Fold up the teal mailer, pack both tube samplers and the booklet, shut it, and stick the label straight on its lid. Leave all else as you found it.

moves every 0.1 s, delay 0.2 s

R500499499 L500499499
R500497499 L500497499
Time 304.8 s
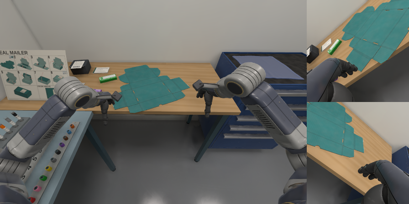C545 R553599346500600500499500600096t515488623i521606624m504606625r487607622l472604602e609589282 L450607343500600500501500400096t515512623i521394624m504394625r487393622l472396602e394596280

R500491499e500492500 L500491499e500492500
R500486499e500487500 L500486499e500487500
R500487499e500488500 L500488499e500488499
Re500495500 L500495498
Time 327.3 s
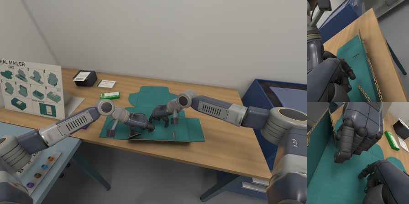C544 R507642352500600500405500532045t514508625i515593626m506544573r490541564l478539559e595576302 L489639334514599501401514494029t515483607i516422608m506456575r490460566l478461560e396590287

L499468508500500501500e498481508
L493458515t501501500e498474511
L486464520500500502500
L477478526
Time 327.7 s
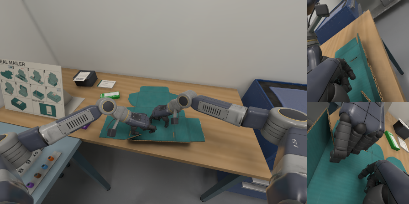C544 R507642352500600500405500532045t514508625i515593626m506544573r490541564l478539559e595577302 L488631335513599501401513495029t515483607i516422608m506456575r490460566l478461560e395584290

L468491532499500502500
L463501535e501496503
L463506536500500502500e504497505
L467512536e509500509
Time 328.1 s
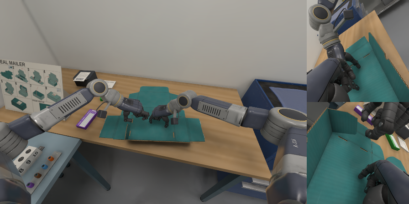C544 R507642352501600500405500532045t514508625i515593626m506544573r490541564l478539559e595577303 L476623347511599500401511495030t516484607i516422608m506456575r490460566l478461560e395580292

L472518537e514502513
L476524538500500501500e520504516
L480529539e528505521
L485531535e532504521
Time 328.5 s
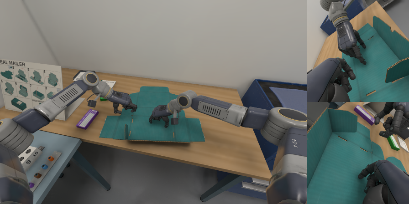C544 R507642352501600500405500532045t514508625i515593626m506544573r490541564l478539559e595577303 L463628361510600500401510495030t516484607i516422608m506456575r490460566l478461560e398580295

L490530528
L495526519
L500523508
L505516502
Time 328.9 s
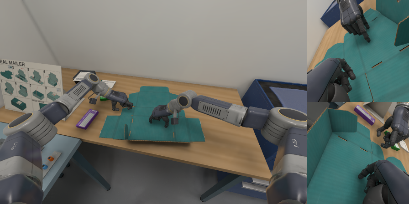C545 R507642352500600500405500532045t514508625i515593626m506544573r490541564l478539559e595576302 L456642376510600500401510495030t516484607i516422608m506456575r490460566l478461560e415583305

L509507500
L510503500
L510503500
L508503500
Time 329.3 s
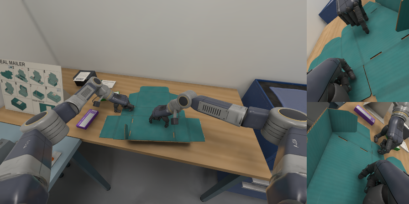C544 R507642352501600500405500532045t514508625i515593626m506544573r490541564l478539559e595577302 L457647378509600501401509495030t516484607i516422608m506456575r490460566l478461560e417584306

hold
Lt499499500
hold
L506503499t499498500
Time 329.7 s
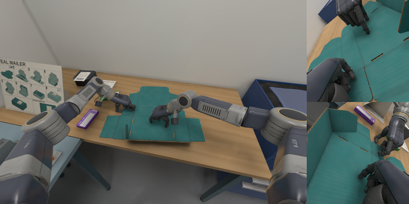C544 R508642353501600500405500533046t514508625i515592626m506544573r490541564l478539559e595577303 L459647378508600501400508495031t516485607i516422608m506456575r490460566l478461560e418584306

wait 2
L505502500t499497499
L505500500
L505496500
L506492500
L508486500
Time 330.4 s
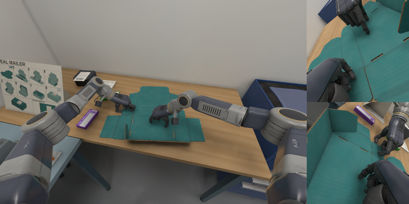C544 R508642352500600500405500532046t514508625i515592626m506544573r490541564l478539559e595577302 L459646378508600501400508495031t516485607i516422608m506456575r490460566l478461560e417584306

L510482499t500496498
L513480499
L516480499e498490502
L522480498t500496498
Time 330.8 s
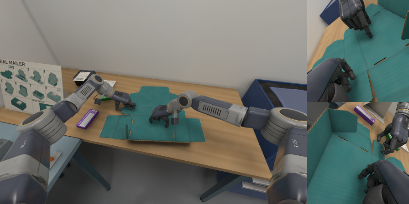C545 R508642352500600500405500533046t514507625i515592626m506544573r490541564l478539559e595577302 L460642377508600501400509495031t515485608i516422608m506456575r490460566l478461560e416583306

L526482498
L531487498
L534493498t501498499
L537501498
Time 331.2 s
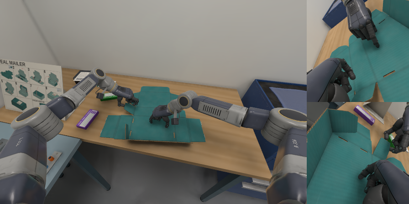C544 R508642352500600500405500533047t514506625i514592626m506544573r490541564l478539559e595577302 L466633377508600501400508495029t515483606i516422608m506456575r490460566l478461560e415579307

L536509499t501501500e515503506
L532518499t501503501e515505505
L526523499t500506502
L522522499t500505501
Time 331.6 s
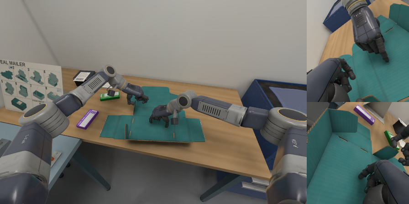C544 R507642353500600500405500533046t514507625i514593626m506544573r490541564l478539559e594577303 L480630377509600501400509495024t516478605i516422608m506456575r490460566l478461560e420578309

L518519499t500504501
L513518499
L509516499
L505511500
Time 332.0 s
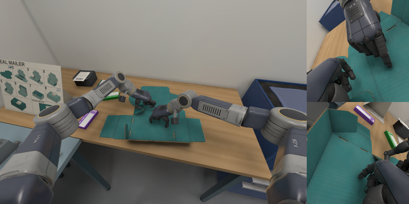C545 R507642352500600500405500533047t515507625i515593626m506544573r490541564l478539559e595576302 L490640376509600500401509495031t516485607i516422608m506456575r490460566l478461560e427582310

L502503500
L500481498t500500499
L496460496t499499500e483480501
L489456494
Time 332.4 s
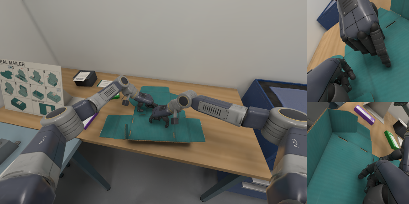C545 R507642352500600500405500533047t515507625i515593626m506544573r490541564l478539559e595576302 L492643376509600500401509495031t516486607i516422608m506456575r490460566l478461560e428584310

L481465492500501500500t500499500
L470478490500502500500
L460490489499502500500
L455499488499502500500e471500484
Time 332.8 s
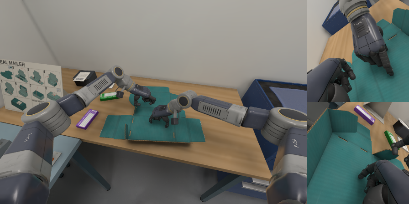C545 R507642352500600500405500533047t514507625i515593626m506544573r490541564l478539559e595577302 L487627373509600501400509496030t516485607i516422608m506456575r490460566l478461560e419577309

L454505486500503500500
L455510483500503500500
L457514481499502500500
L458519480499502500500e477509477
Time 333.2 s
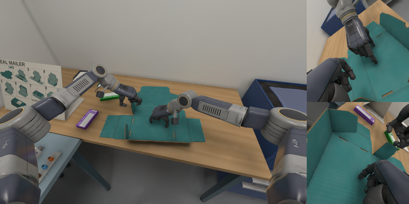C545 R507642352500600500405500533047t514506625i515593626m506544573r490541564l478539559e595577302 L468625368509600501400509499030t516484607i516422608m506456575r490460566l478461560e406577302

L460522479
L461524479500501501500
L463524479500502501500
L471523483
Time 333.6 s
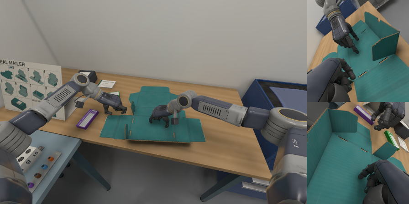C544 R507642352500600500405500533047t514506625i515592626m506544573r490541564l478539559e595577302 L447634358509600500400509502030t516484607i516422608m506456575r490460566l478461560e393584288

L481522488e494507488
L492520493
L501517498
L508511500
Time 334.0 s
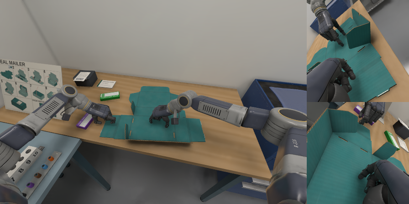C544 R508642352500600500405500533047t514506625i514592626m506544573r490541564l478539559e595577302 L435644351509600500400509503030t516484607i516422608m506456575r490460566l478461560e390588282

L512504500
L513503499
L511503500
hold
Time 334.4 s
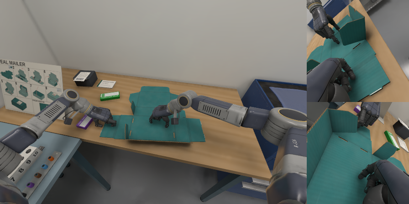C544 R508642353500600500405500533047t514506625i514592626m506544573r490541564l478539559e595577303 L438647351508600501400508503030t516484607i516422608m506456575r490460566l478461560e391589282

L506503500
hold
hold
L506501501499501499500t499498499
L506499502
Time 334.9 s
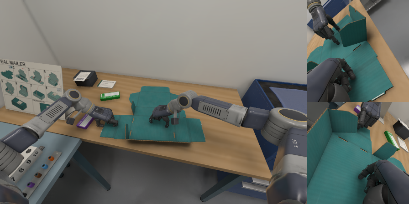C544 R508642353500600500405500533047t514506625i514592626m506544573r490541564l478539559e595577303 L439647351508600501400508503031t516485607i516422608m506456575r490460566l478461560e391589282

L506494502
L507489501500501499500
L508485501t498497499
L510484501t497496498e498491503
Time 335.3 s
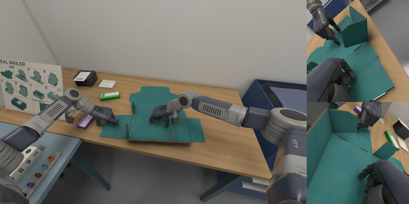C544 R508642352500600500405500533047t514506625i514592626m506544573r490541564l478539559e595577302 L439645351508600500400508504032t517486608i516422608m506456575r490460566l478461560e392588283

L512484500
L514483500
L518483500t497495497
L523482500500501499500t497495497
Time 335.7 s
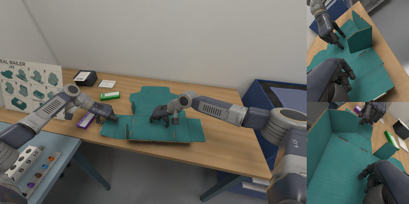C544 R508642353500600500405500533047t514506625i514592626m506544573r490541564l478539559e596577302 L441638351508600500400508504032t517486608i516422608m506456575r490460566l478461560e391585283

L527478500500501493500t497495497
L531475500499501486500t497495498e503504501
L533473500499500483500t498499499
L533472499499500484500t501503501
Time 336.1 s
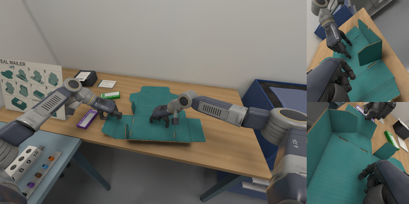C544 R508642353500600500405500533047t514506625i514592626m506544573r490541564l478539559e595577303 L449630351515599500401515505027t515481606i516422608m506456575r490460566l478461560e391584284

L535477498499500489500
R506517497 L538483498t502503501e507499509
L542491498500500500500e508494513
L543498499500500503500
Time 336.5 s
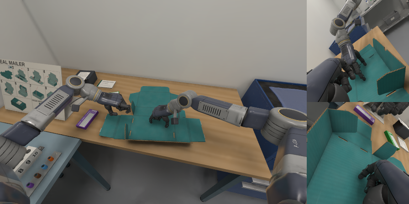C544 R508642352500600500405500533047t514506625i515592626m506544573r490541564l478539559e595577302 L464619350534594499406534504029t515483606i516422608m506456575r490460566l478461560e393587285

L541505499500500506500
L536506499501499506500
L514493501501497505500e502487507
L490477503500495504500
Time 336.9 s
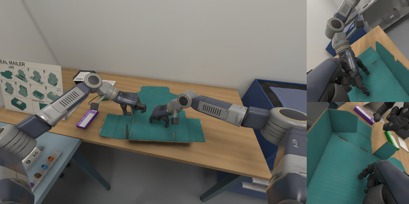C544 R507642352500600500405500533047t515506625i515592626m506544573r490541564l478539559e595577302 L483619349527596499404527504030t516484607i516422608m506456575r490460566l478461560e399584294

L478469504500493504500
L478470504500493503500
L488482503
L497494502
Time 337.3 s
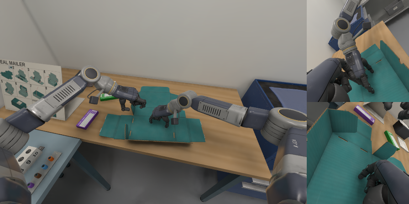C544 R507642352500600500405500533047t514506625i515592626m506544573r490541564l478539559e595577302 L477609350522598501402522496030t516484607i516422608m506456575r490460566l478461560e396578293

hold
hold
L483514501500501502500e495503494
L465528501500502503500e490507487
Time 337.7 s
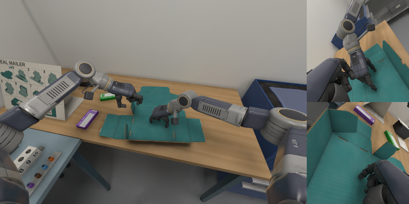C544 R507642352500600500405500533047t515506625i515592626m506544573r490541564l478539559e595577302 L475606351521598501402521495030t516484607i516422608m506456575r490460566l478461560e394576292

L457534501500503504500
L457533501500504504500
L458533500499504504500
L459532500499504504500e496507492
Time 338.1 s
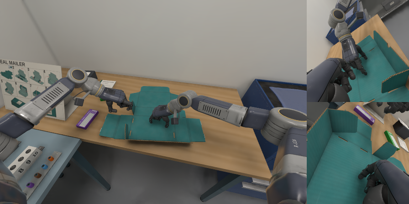C544 R508642352500600500405500533047t514506625i515592626m506544573r490541564l478539559e595577302 L460617351517599501401517498030t516484607i516422608m506456575r490460566l478461560e391578288

L462533501500503504500e497505494
L467536501500503503500e500508495
L479543501500502502500e505515498
L493545501e508518500
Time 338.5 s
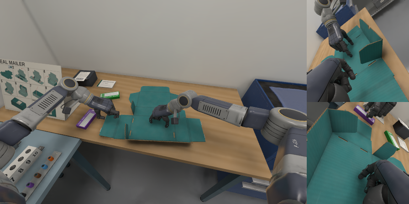C544 R507642352500600500405500533047t514506625i515592626m506544573r490541564l478539559e595577302 L440634351512599500401512504030t516484607i516422608m506456575r490460566l478461560e389584283

L505528500500500498500
L512506500500500493500
L513484500500500490500
L513470499499500490500
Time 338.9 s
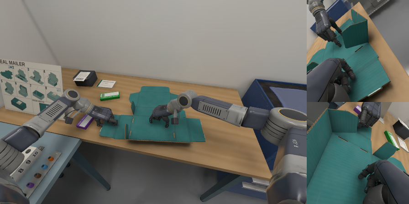C544 R507642352500600500405500533047t514506625i515592626m506544573r490541564l478539559e595577302 L441646351517599500401517504030t516484607i516422608m506456575r490460566l478461560e392590283

L516464499499500494500e497492502
L520465500e497488504
L524470500500500498500e499491504
L527475499500500496500e501496504
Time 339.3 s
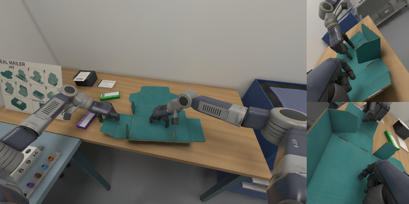C544 R508642352500600500405500533047t514506625i514592626m506544573r490541564l478539559e595577302 L447632351526597499403526504030t516484607i516422608m506456575r490460566l478461560e391588283

L528478499500500495500e502498504
L529479499500500495500
L532482499500500497500
L538486499500500498500
